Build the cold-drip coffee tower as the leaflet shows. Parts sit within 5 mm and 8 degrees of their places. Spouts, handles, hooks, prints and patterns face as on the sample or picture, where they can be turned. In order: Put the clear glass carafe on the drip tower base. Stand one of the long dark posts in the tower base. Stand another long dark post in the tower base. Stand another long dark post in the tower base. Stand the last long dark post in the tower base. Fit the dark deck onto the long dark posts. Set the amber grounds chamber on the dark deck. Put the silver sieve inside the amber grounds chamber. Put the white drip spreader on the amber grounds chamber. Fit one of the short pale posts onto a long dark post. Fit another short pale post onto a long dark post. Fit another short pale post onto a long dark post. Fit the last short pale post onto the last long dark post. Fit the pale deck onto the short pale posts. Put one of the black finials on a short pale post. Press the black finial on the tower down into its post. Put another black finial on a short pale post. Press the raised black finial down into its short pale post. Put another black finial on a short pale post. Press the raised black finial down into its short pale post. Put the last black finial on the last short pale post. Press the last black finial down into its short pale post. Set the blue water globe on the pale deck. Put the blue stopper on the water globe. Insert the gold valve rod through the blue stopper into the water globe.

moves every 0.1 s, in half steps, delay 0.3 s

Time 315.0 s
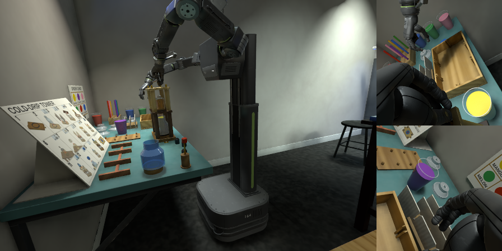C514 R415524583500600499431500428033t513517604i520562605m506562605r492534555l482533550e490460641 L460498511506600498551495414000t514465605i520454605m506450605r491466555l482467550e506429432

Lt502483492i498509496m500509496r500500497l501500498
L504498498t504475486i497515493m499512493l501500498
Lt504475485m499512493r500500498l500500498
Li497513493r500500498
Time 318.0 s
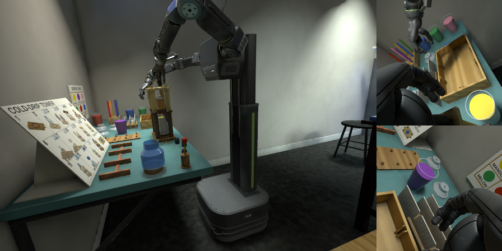C514 R415524584500600499431499428033t513517604i520562605m506562605r492534555l482533550e490460641 L460498510505600505552501415040t513486605i520433605m505434605r492466555l482467549e507433427

L491500486518500486500m500497501
hold
L499500494
L502498497501500498500
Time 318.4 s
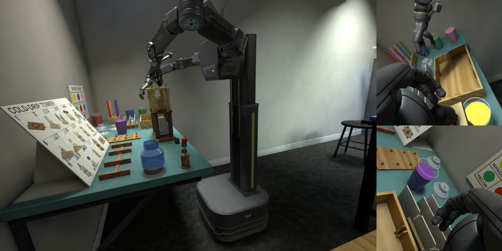C514 R415524583500600499431500428033t513517604i520562605m506562605r492534555l482533550e490460641 L457499507517597517553506415041t512487604i520433605m505433605r492466556l482467550e507444423

hold
hold
hold
Lt500494500i500505500m500505500
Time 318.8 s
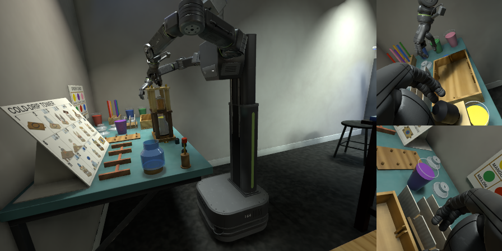C514 R415524584500600499431500428033t513517604i520562605m506562605r492534555l482533550e490460641 L457499507519596520553508415043t512489604i520433605m505433605r492466556l482467550e507446422

hold
Lm500505500
Lt500496500i500504500m500505500
Lt500496500i500504500m500505500
Lt500496500i500504500m500505500
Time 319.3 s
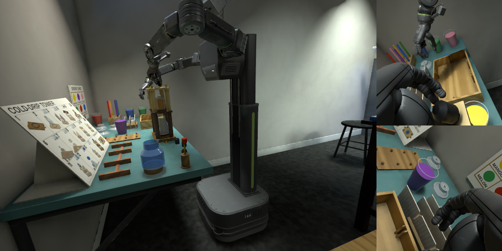C514 R415524583500600499431500428033t513517604i520562605m506562605r492534555l482533550e490460641 L457499507519596520553507415036t512485604i520436605m505436605r492466556l482467550e507446422

Lt500496500i500504500m500506500
Lt500496500i500504500m500506500
Lt500496500i500504500m500506500
Lt500496500i500504500m500501499
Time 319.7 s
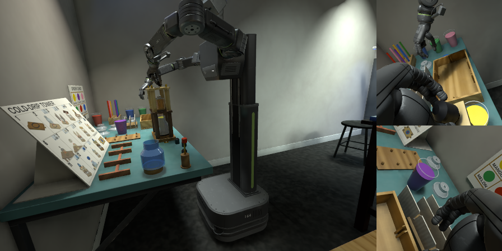C514 R415524583500600499431500428033t513517604i520562605m506562605r492534555l482533550e490460641 L457499507519596520553507415026t512480605i520441605m505442605r492466556l482467550e507446422

Lt500501500i500504500m500500499
Lt501493498i500502499m500505498r500500499l500500499
Lt501486496i499505498m500509497r500500497l500500498
Lt501485496
L503500500499500502500i499506498l501500498
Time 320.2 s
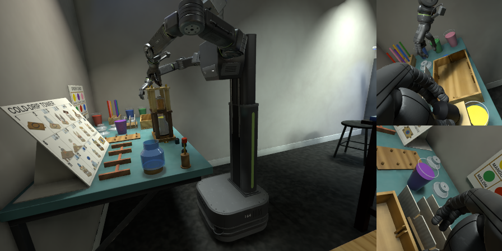C514 R415524584500600499431500428033t513517604i520562605m506562605r492534555l482533550e490460641 L457499507519596520553507415020t512478605i520445606m505445605r492466556l482467550e507446422

L504498501496500505500r500500498l501500498
L506498502490500510500r500500498
L508498503482500517500i499505499r500500498l500500498e500454517
L509498504476500522500e501436526
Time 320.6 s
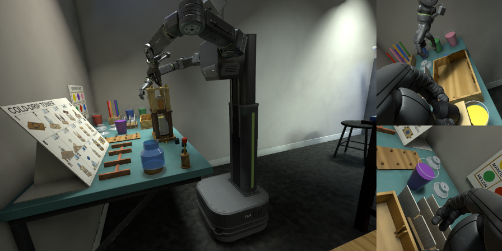C514 R415524583500600499431500428033t513517604i520562605m506562605r492534555l482533550e490460641 L457499507519596520553507415017t512476604i520446605m506447605r492466553l483467548e507445422

L511498506472500527500r500500498l500500498e503424532
L511498506471500528500e503422540
L511498506472500527500e505424544
L509498504476500522500t502486495i500506498m499508497r500499498l500499498e505434544
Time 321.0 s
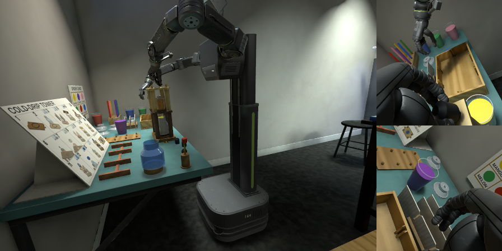C514 R415524583500600499431500428033t513517604i520562605m506562605r492534555l482533550e490459641 L457499507510599511552504415017t512476604i519445605m506447605r492467551l482467546e507440424

L508498503481500518500e504448538
Le502466527
L504500501492502507500t501487497r500499499l500499499
hold
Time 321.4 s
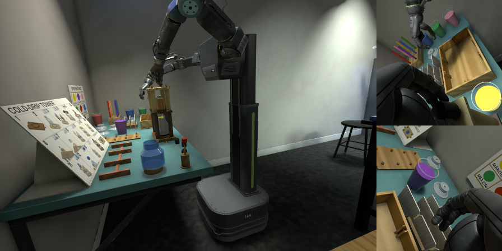C514 R415524584500600499431500428033t513517604i520562605m506562605r492534555l482533550e490460641 L458498508495600495552498415017t513476604i520445605m505447605r492466548l482466544e508425432

L504500498499500502500
hold
Li499505499m500507498r499499499
hold
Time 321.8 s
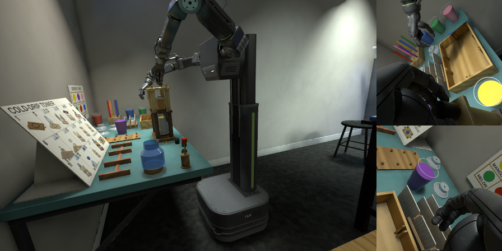C514 R415524583500600499431500428033t513517604i520562605m506562605r492534555l482533550e490460641 L458498508492599492552497414017t513476604i520446605m505447605r492465547l482465543e509423434

L504500501
L506500505t500485495i498507498m500508496
L508500509t501483495i498508498m500509496
L510502510t501482494i498509498m500510496
L510502510m500510496
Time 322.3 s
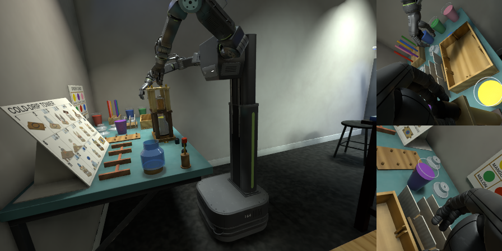C514 R415524583500600499431500428033t513517604i520562605m506562605r492534555l482533550e490460641 L458498508492599492552498415017t513476604i520445605m505447606r491464547l482465543e509423434

L510502510
L508502509
hold
hold
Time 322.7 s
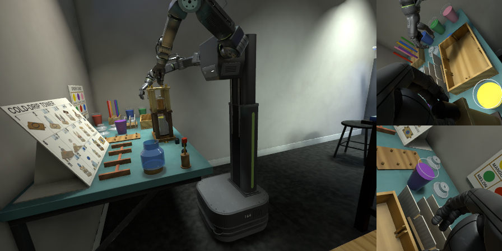C514 R415524584500600499431500428033t513517604i520562605m506562605r492534555l482533550e490460641 L459498510492599492552498415017t513476604i519446605m505447606r491464547l482465543e509422435

L504502501
hold
hold
hold
L503502500499500504500
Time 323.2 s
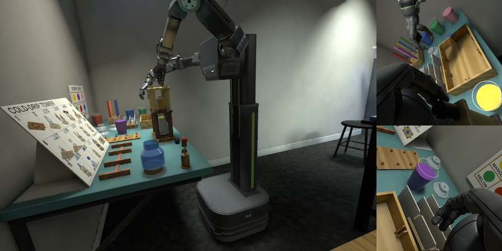C514 R415524583500600499431500428033t513517604i520562605m506562605r492534555l482533550e490460641 L460498511492599492552498415017t513476604i519446605m505447606r491464547l482465543e508421436

L504502498497500508500
L505504496495500514500
L507504498497500518500e502492504
L507504498497500518500
L506504499498500516500e496514489
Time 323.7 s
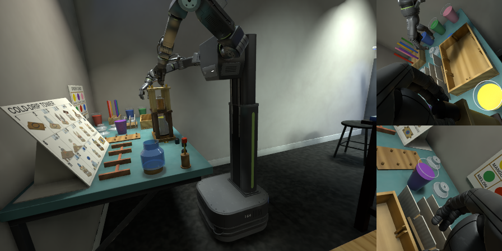C514 R415524583500600499431500428033t513517604i520562605m506562605r492534555l482533550e490460641 L460498511489599491552498415017t513475604i519445605m505447606r491464547l482465543e508420437

hold
hold
hold
hold
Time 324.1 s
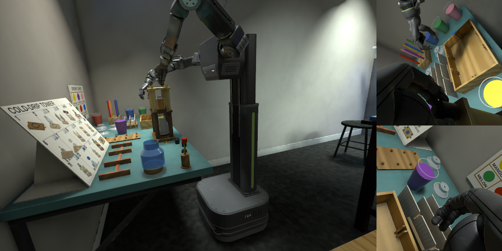C514 R415524584500600499431500428033t513517604i520562605m506562605r492534555l482533550e490459641 L460498511480597489552501415017t512475604i519445605m505447606r491464547l482465543e509419437

hold
hold
Rt513506501i501510501m500504501r500500501
Rt533521495i502527497m500521503r500498512l500499506
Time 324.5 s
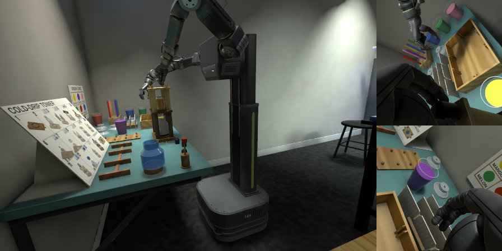C514 R415524584500600499431500428033t513517604i520562605m506562605r492534555l482533550e490459641 L460498511479597489552502415017t512475604i519446605m505447606r491464547l482465543e509420436

Rt543539482i502546486m499542498r497519539l497506526
Rt532552468i501544480m498554485r494562541l489535537
Rt503554462m498542482r494588512l483563521
Rt489537473m499525483l486563497
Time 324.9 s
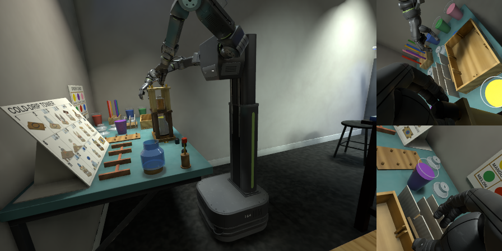C514 R415524584500600499431500428039t544533601i522588603m506583608r492533571l483533558e490459641 L460499511479597489552502415017t512475604i519445605m505447606r491464547l482465543e509420436

Rt486518488i500506494l495539485
Rt492505498i500505495m500506494r500509492l500514489
Rt497502499m500503497r500503497l501504495 Lt501486496i500507498m500507497
Lt500495499i500502499m500503499
